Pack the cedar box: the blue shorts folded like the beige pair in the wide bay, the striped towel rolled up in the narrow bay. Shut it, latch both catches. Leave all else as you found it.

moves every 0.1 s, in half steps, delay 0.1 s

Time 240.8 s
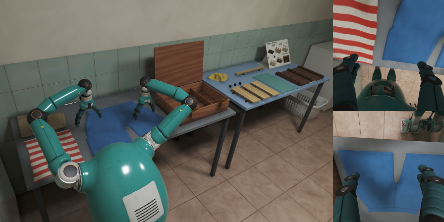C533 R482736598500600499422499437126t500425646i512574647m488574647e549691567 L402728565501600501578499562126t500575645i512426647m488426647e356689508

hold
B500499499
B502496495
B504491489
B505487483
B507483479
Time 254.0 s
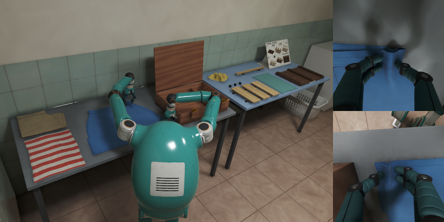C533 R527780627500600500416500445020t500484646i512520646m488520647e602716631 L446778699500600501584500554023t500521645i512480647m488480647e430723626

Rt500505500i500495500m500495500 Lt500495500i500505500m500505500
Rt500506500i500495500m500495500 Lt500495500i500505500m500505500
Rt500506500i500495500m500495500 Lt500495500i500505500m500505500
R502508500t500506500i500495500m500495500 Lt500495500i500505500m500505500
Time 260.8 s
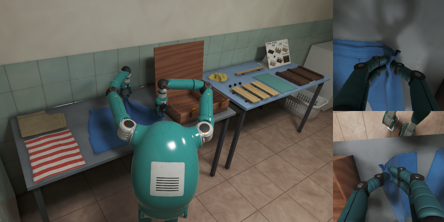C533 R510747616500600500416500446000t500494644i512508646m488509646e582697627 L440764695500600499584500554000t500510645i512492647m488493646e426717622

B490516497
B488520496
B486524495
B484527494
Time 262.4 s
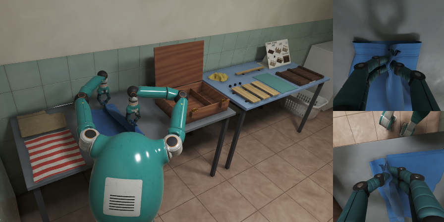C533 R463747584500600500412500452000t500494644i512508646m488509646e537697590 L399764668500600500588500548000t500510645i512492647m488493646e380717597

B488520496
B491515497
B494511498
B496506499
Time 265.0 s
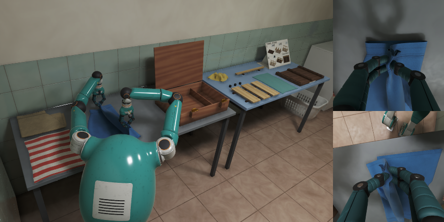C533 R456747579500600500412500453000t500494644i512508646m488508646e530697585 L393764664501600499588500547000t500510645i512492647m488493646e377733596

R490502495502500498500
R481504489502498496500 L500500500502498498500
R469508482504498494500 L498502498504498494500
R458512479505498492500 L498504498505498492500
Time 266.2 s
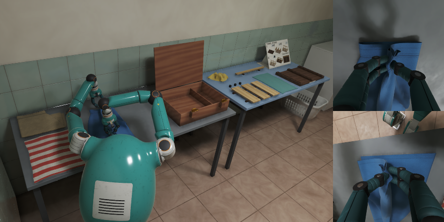C533 R434757567518598512416522450000t500494644i512508646m488508645e495694581 L393767664517598512585479549000t500510645i512493647m488493646e366743592

R465530482509498485500 L498510498509498483500
R465534482509498485500 L496512498509498483500
R467538482509498485500 L496514498509496483500
R469540484509498485500 L498516500509496483500
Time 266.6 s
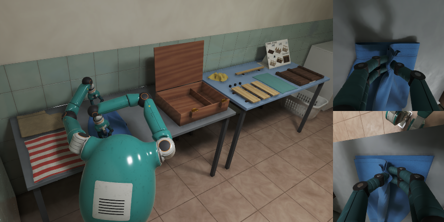C533 R426765564529594518420534451000t500494644i512508646m488508645e479697576 L393770664529594518580466549000t500510645i512493647m488493646e360749588

R471540484509496485500 L498516500509498483500
R475538486509498485500e444518468 L498514498507498485500
R481530489507498489500e458512473 L498510498505498490500
R488522495506498494500 L498508500505498492500
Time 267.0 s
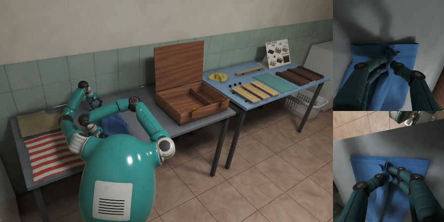C533 R421773561538589525425546452000t500494644i512508646m488508645e467701569 L392773664538589524575455548000t500510645i512493647m488493646e356754584

hold
hold
R500500498
R500500498
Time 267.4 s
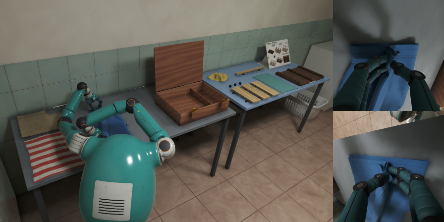C533 R421774561539588526426547452000t500494644i512508646m488508645e466702568 L392773664540588525574453548000t500510645i512493647m488493646e355755583

Rt500523486i500482491m500483491 Lt500474485m500520490
R500500500496500502500t500511493i500492496m500493496 L500500500498500504500t500485491i500509494m500509495
R500502498494500506500t500490499i500510500m500510500 L500500500496500506500t500507498i500490499m500490499
R500502498495500508500t500476501i500521501m500521501 L500502500494498506500t500520500i500479500m500478500
R500502498497500508500t500474501i500524501m500523501 L500502500495498508500t500523501i500477501m500477501
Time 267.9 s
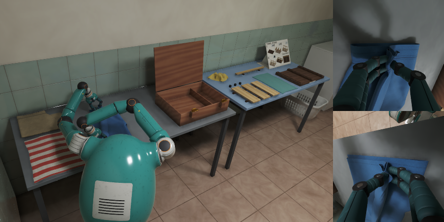C533 R420774560536590523424543451003t500490643i512511645m488511645e468702570 L392773664537590524576456549005t500512644i512489645m488489645e356754584

R500502498496500506500i500517501m500517501 L498500498495500508500t500519501m500482501
R498502498494500506500t500493500i500507500m500507500 L496502498495500508500t500507500i500492500m500493500
R496502498495500508500 L496502498496500506500t500501500i500498500
R496502496495500508500 L498500498496500506500
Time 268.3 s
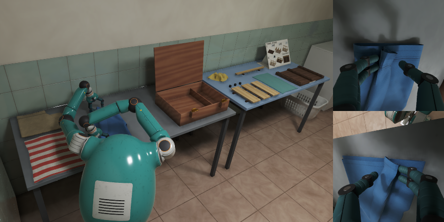C533 R420775560531593520422537449045t500468645i512530646m488530646e470703572 L392774664531593520578463551046t500532645i512469647m488469646e358752586

R496502496494500506500 L496500496495500508500
R496502496496500506500 L496502496495500508500
R496502496497500508500 L494502496495500508500
R494502496495500508500 L494502496495500508500e498482502
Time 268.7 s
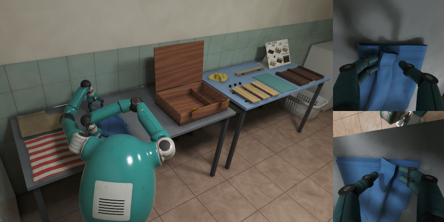C533 R419775559526595517420531448045t500468645i512530646m488530646e472703574 L391774663526595517580469552045t500531645i512469647m488469646e359750587

R494502496494500506500 L496500496494500506500
R494502496494500506500 L494500496496500506500e498484502
R494502496495500508500 L494502496495500508500e498484498
R492502495495500510500 L492500495495500508500
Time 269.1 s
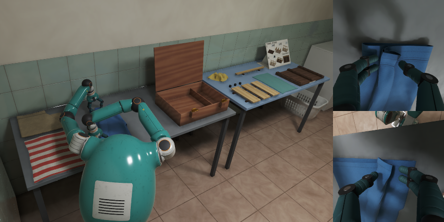C533 R417776558521597513419525447045t500468645i512530646m488530646e474704576 L389774662521597513581476553044t500531645i512469647m488469646e359746587

R489502493493500511500 L487502493495500508500
R485502489493500511500 L483502491495500508500e494484498
R481502489493500511500 L483502489495500508500e490480497
R479502487493500511500 L481502487495500510500e492486497
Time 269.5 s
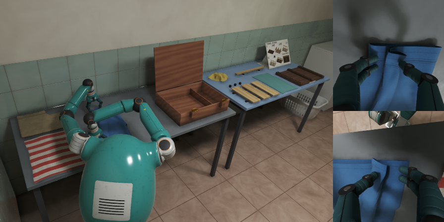C533 R414776556513599508417515446045t500468645i512530646m488530646e475706578 L386774660514599509583483554044t500531645i512469647m488469646e357743587

R481504487495500510500 L481502487495500510500e494488498
R481504489495500510500 L481502487495500508500e492488497
R483502489493500511500 L481502487493500509500e494486496
R485500491493500511500 L481502487493500509500e496486498
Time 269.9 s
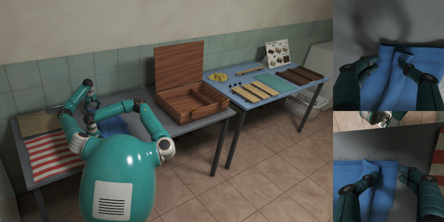C533 R410777553505600503416506446045t500468645i512530646m488530646e476708579 L382775657507600505584492554045t500531645i512469647m488469646e356741586

R489500493493500511500 L483500489495500508500e496488498
R492500495493500511500 L487500491495500508500e498484500
R494496498495500510500 L489496493496500506500e496484498
R498490500495500510500 L490490495e494488496
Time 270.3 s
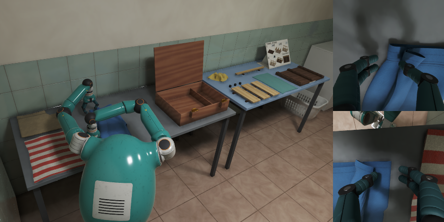C533 R407777551498600498416497446045t500468645i512530646m488530646e478710581 L378775655501600500584499555045t500531645i512469647m488469646e355737586

R498482502495500508500 L492482495e492480495
R498474502495500508500 L492474495e492470495
R498468502495500508500 L492470495e494470494
R498468502496500506500 L494470496e498470498
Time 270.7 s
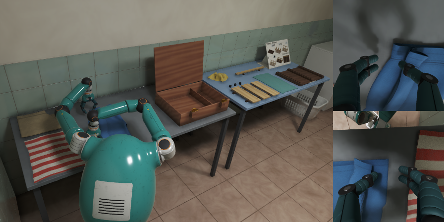C533 R407772552491599494416489446045t500468645i512530646m488530646e482709583 L376771653500600500584500555045t500531645i512469647m488469646e353732584

R498480502 L496482498e498480496
hold
L500500500
hold
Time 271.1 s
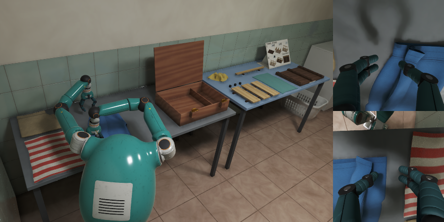C533 R407769552489599493417486446045t500468645i512530646m488530646e483708583 L375767653500600500584500555045t500531645i512469647m488469646e353730584

R502500504t500504500i500495500m500496500 L504500500t500495500i500505500m500505500
R509500513500502500500t500508500i500493500m500493500 L516500495500502500500i500504500m500504500
R518500525500506498500t500507499i500494499m500495499 L530500492500506500500t500492498i500506499m500506499
R529500538502508496500t500502500i500497500m500498500 L545500487500510500500t500497500i500504500m500503500e504494504
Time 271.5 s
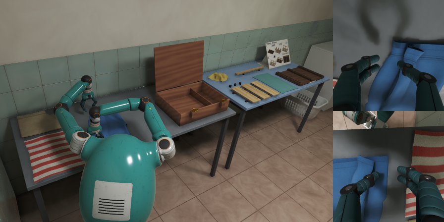C533 R408769555489599493416487448034t500474645i512525646m488525646e485708584 L379767652500600500585500553036t500526645i512473647m488473646e353730584

R536500550504510494500t500504500i500496500m500496500 L557500484498512500500t500496500i500505500m500504500e506488502
R538500552504512494500t500503501m500497501e535490510 L559500484498512500500i500504500m500503501
R533500548502512494500i500496501m500496501 L557500484500512500500t500497500i500504500m500504500
R529498544502512494500t500502500i500498500m500499500 L551500484500512498500i500502500m500501500
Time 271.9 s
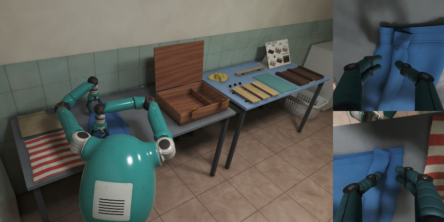C533 R416769566493600496411492455027t500478645i512522646m488522647e492707586 L392767649499600500589500545028t500522645i512478646m488477647e355728586

R529502540504512494500t500512496i500490497m500491497 L545504485500510498500t500489496i500509497m500509497
R525500538504512494500t500501500i500498500m500499500 L543502487500510500500t500501500i500500501m500500501
R522502535504512494500t500506498i500495499m500495499 L541502489500512500500t500495499i500505499m500505499
R520502533504512494500t500495502i500504501m500502501 L537502489498512500500t500505502i500497501m500497501e510488503
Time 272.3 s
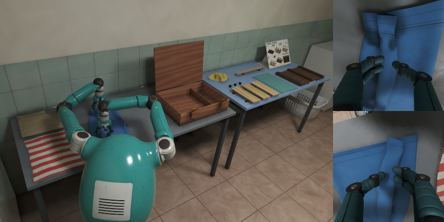C533 R422769574497600498407497463018t500483644i512517646m488518646e497707588 L401768646500600500593500537020t500519644i512482646m488481646e358729587

R518504531504510494500i500503501m500502501 L531506490498512500500m500499501
R514518527502506496500 L528518492500508500500i500497501
R512534523500504500500 L524534492500504498500
R509534517 L516534495
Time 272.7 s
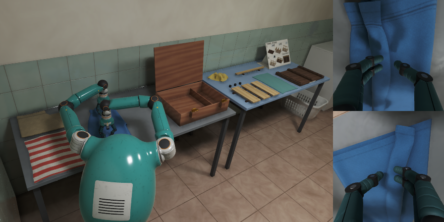C533 R425773580500600499405500469023t500480645i512519647m488520647e499709589 L408772644500600500595500531024t500521645i512480647m488479647e360729588

R505526510500502500500 L510526497500502500500
R502514504 L504514498
hold
L500500500
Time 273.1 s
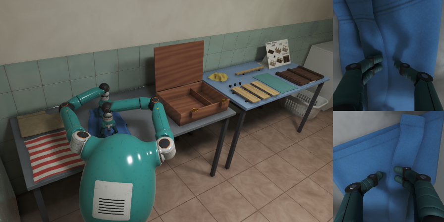C533 R426777582500600499405500469023t500480645i512519647m488520647e500711590 L409776643500600500595500530024t500521645i512480647m488479647e360731588

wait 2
R500502500
L500502500
hold
R500502498 L500504500
hold
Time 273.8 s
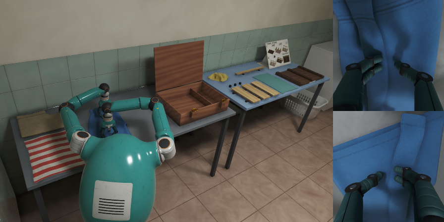C533 R426777582500600499405500469023t500480645i512519647m488520647e500711590 L409776643500600500595500530024t500521645i512480647m488479647e360731588

R500502500 L500502500
L500502500
R500502500
R500502500 L500502500
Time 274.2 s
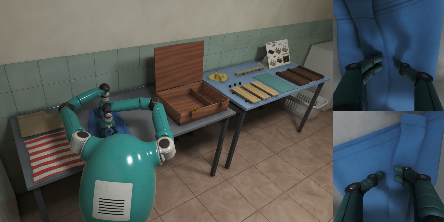C533 R426777582500600499405500469023t500480645i512519647m488520647e500711590 L409776643500600500595500530024t500521645i512480647m488479647e360731588

R500502500 L500504500
R500502500
R500502500 L500502500
hold
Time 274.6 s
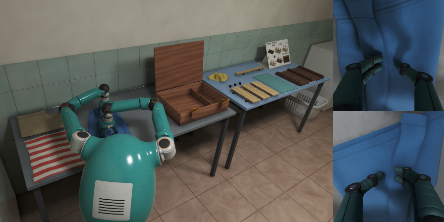C533 R426778582500600499405500469023t500480645i512520647m488520647e500712590 L409777643500600500595500530024t500521645i512480647m488479647e360731588

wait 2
R500502500 L500502500
hold
R500502500 L500502500
L500502500
R500502500
L500502500m500501499
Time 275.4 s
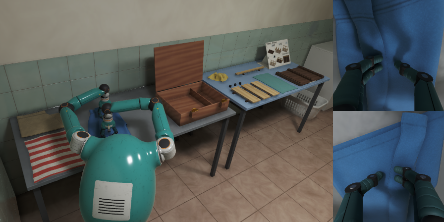C533 R426778582500600499405500469023t500480645i512520647m488520647e500712590 L409777643500600500595500530024t500521645i512480647m488479647e359731588

R500502500
R500502500 L500502500
R500504500
L500502500
R500500500
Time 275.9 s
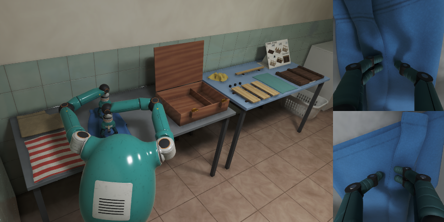C533 R426779581500600499405500469023t500479645i512520647m488520647e500712590 L409778643500600500595500530024t500521645i512480647m488480646e359731588

Ri500501500
R500502502 L500502500
hold
R500502500
Lm500500501
hold
hold
Rm500499500
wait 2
Rt500495500i500506500m500505500 Lt500505501i500494500m500494500
R498502500t500486500i500516500m500515500 L498502500t500514501i500484500m500483500
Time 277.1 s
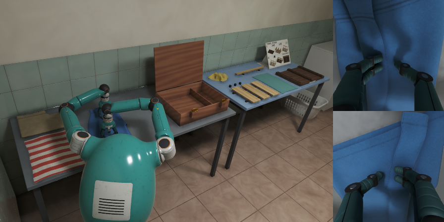C533 R426779582500600499405500469024t500479645i512520646m488520647e500712590 L409778643500600500595500530025t500522645i512480647m488480647e359731588

R494502498t500478500i500528499m500527499 L494502498t500521501i500472499m500472499
R492500499t500478500i500533498m500532498 L492502499t500524500i500468498m500467498
R492500497i500529497m500529497 L494502498t500523499i500472497m500472497
R494502496t500493500i500520497m500521497 L496502498t500519498i500481497m500480497
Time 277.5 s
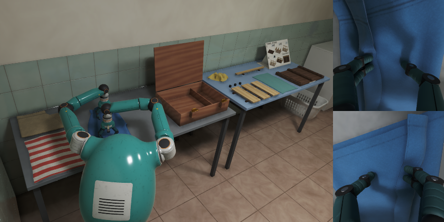C533 R425779581500600499405500470077t500456646i512551645m488549645e498712590 L407778643499600500595501530076t500543646i512450645m488450646e358731588

R494502498 L496500498t500514498
R494500498t500502500i500501501m500501501 L494500500t500502500i500503501m500502501
R494500498t500507500i500488503m500488503 L494500500t500486501i500516503m500515503
R494502498t500514499i500481503m500480503 L494502498t500473499i500524502m500525502
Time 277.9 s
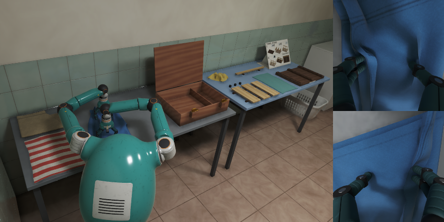C533 R423779581500600499405500469084t500456646i512557645m488557645e497713590 L406778643500600500595500530088t500550645i512445645m488445645e357732587

R494502498t500521497i500476501m500475501 L494502496t500466495i500528500m500529500
R494502498t500525494i500476499m500475499 L494502498i500521499
R496502498t500517496i500483499m500483499 L494502498t500487497
R496502498t500515496i500483497m500482497 L494504498t500489499i500515498m500515498
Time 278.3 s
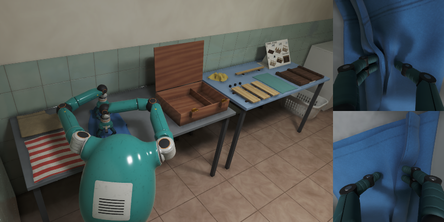C533 R422779580500600499405499469033t500481641i512531646m488531646e496713589 L405778642500600500595500530029t500518641i512472645m488471645e356732586

R494502498t500484504i500503501m500504501 L494504498t500496501i500509499m500509499
R494500498t500473505i500517502m500518502 L494502498t500499502i500506500m500506500
R494500498t500470505i500526502m500527502 L494502498
R494502498t500482501i500524500m500525500 L494502498t500502502i500500501m500500501
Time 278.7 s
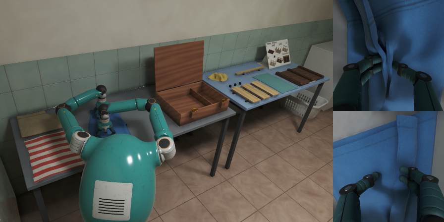C533 R421779580500600499405500469060t500462646i512539647m488539647e494713589 L404778642500600500595500530019t500516643i512480645m488479645e355732586

R494504498t500490500i500518499m500518499 L494502498t500502502
Rt500497499m500512498 Li500499501m500499501
Rm500506499 Lt500502501
Ri500501499m500502499
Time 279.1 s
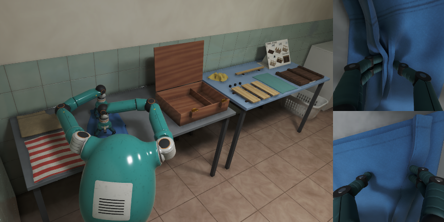C533 R420779580500600499405499470084t500454645i512555646m488555646e494713589 L403778642500600500595500530021t500518644i512480645m488479646e355732585

Ri500498500m500499500 L498504500i500499501
Rt500490500i500507499m500508499 Lt500502501i500498501m500499501
R496500498t500485501i500517499m500518499 Lt500508501i500493501m500493501
R494500498t500474500i500528497m500524498 L498502500t500519501i500484501m500484501
R494502498t500478500i500526496m500524497 Lt500525501i500479501m500479501
R494502498i500519495m500520495 L500502500t500523500i500480500m500480500
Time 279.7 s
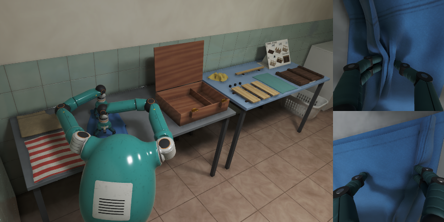C533 R419779579500600499405499469123t500434646i512575645m488573645e493713589 L403778641500600500595500530039t500528645i512472646m488472646e355732585

R494500498i500498502m500504500 L500502500t500518500i500483500m500484500
R494500500i500490505m500492504 Lt500512499i500488499m500488499
R494500500i500488505m500488505 Lt500509499i500492499m500492499
R494500498i500493502 Lm500495500
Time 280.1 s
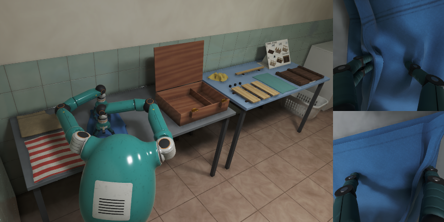C533 R418779579500600499405500469126t500424645i512579645m488580645e491713588 L403778641500600500595500530077t500548645i512454646m488454646e355732585

R494500496m500496501 Lt500495500i500504500m500504500
R494500498 Lt500484500i500512500m500512500
R494500498 Lt500476498i500519499m500519499
R494500498 Lt500476497i500519499m500520499
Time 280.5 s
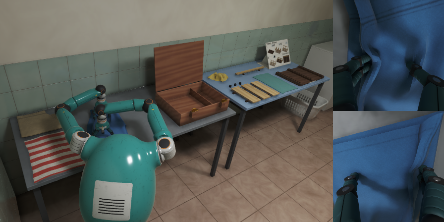C533 R417779579500600499405500469126t500424646i512574646m488574647e490713588 L403778641500600500595500530067t500542645i512458646m488457646e355732585

R494500498 Lt500485498i500514499
R494500498 Li500509500m500510500
R494500498 Lt500498501i500506500m500506500
R494500498 Lt500500502i500503501
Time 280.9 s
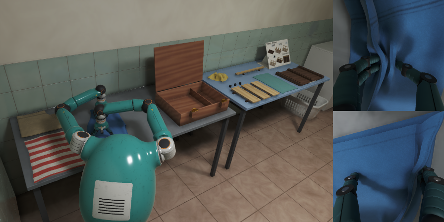C533 R415779578500600499405500469126t500424646i512574646m488574647e489714587 L403778641500600500595500530032t500523643i512474645m488474645e355732585

R494500498
R494500498 Lt500501501m500501501
hold
hold
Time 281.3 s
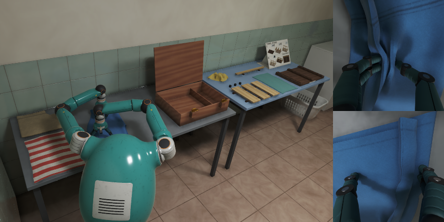C533 R414779578500600499405500469126t500424646i512574646m488574647e488714587 L403778641500600500595500530031t500524644i512476646m488476646e355732585

Lt500501501
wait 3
R500500498500500502500 L500500502498500502500
R498498496498500504500 L498498502498502506500
R496496494498500506500 L498496502499502512500i500500501
R495494492499500508500 L498494500497504516500
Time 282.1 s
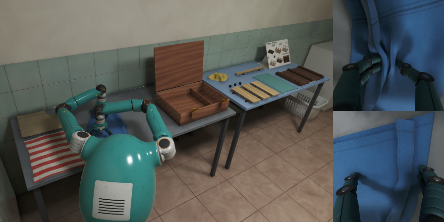C533 R414779577498600499405498470126t500424646i512574646m488574647e489714587 L402778642496600499595504530031t500524645i512476646m488476646e357731587

R495494490497500508500 L498494500495504516500
R495494490497500508500 L496494500495504516500i500501500
R493494492499500508500 L498494500495504516500e521484511
R493494492499500508500e510502503 L498492500495504516500m500501500
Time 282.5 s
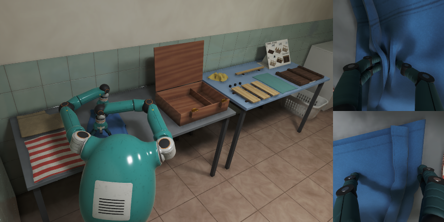C533 R412777575492600497405491470126t500424646i512574646m488574647e491715588 L402776642484599496595517526031t500525645i512476647m488476646e361729589

R495492490497500510500e512494503 L496492500495504516500
R493492490497500510500e512496503 L496492502497504514500e523480508
R495496492497500508500 L498496500497504516500e523478508
R495494492499500508500 L498492500497502516500
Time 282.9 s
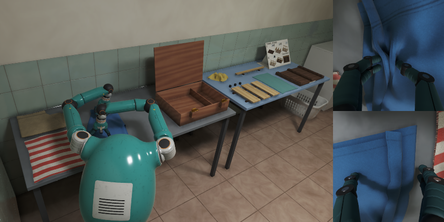C533 R411776573485599495406484470126t500424646i512574646m488574647e493714589 L401775642472596493593529523031t500525645i512476647m488477646e366724591

R498496494498500506500 L498492502497502512500
R496498494498500504500 L498496500497502508500t500504500i500497500m500496500e512488505
Lt500514500i500488500m500487500
L500500500500500502500t500524499i500481500m500480500
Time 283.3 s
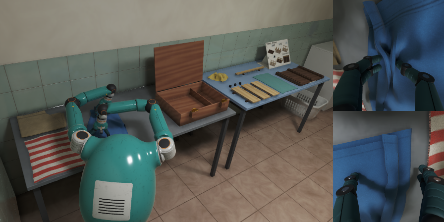C533 R410775572481598494407480470126t500424646i512574646m488574647e494714589 L400773642464593491591537521034t500527646i512475647m488476646e369722592

Lt500519499
Lt500509500
Lt500500501m500496500
hold
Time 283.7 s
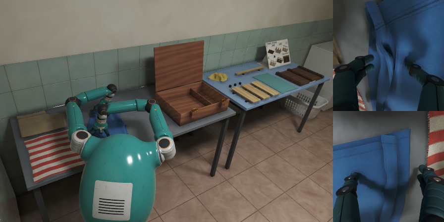C533 R410775572481598494407480470126t500424646i512574646m488574647e494714589 L400774642463593491590538521071t500546645i512458647m488458646e370722592

Lt500498500
Rt500504500i500496500m500497500
R502500498t500512500i500488500m500488500 L498500500
R502500496500500502500i500488500m500488500 L496500500e500492498
R504500494498498504500t500510500i500489500m500489500e506498502 L494500502e500486498
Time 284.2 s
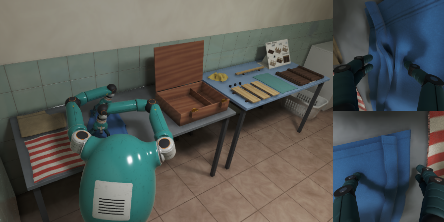C533 R410775571480598494407479470113t500434646i512564647m488564647e495714589 L400774642464593491590537521069t500544645i512457647m488457646e369721592

R505500492498498504500t500507500i500489500m500489500e510504503 L494500502e500484498
R505500492498500504500t500506500i500488500m500489500 L492502503e498488496
R503498490498500504500t500506500i500488500m500489500 L492498503e498488496
R503498490498498504500t500506500i500489500m500489500 L492500501e498492498
